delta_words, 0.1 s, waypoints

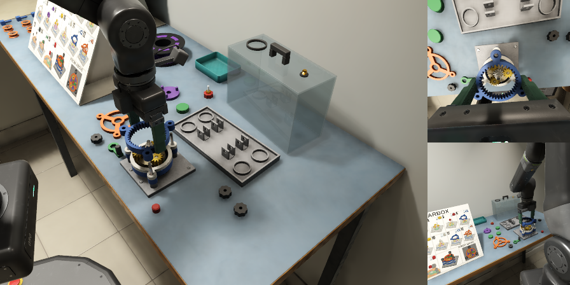R -138 459 525, 0 100 0, 62 0 -78, 87. Base. Camera 567, -1 68 73, 100 1 0

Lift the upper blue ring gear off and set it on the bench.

R up 1 away 1 tipaway 0 close 10 B499500500
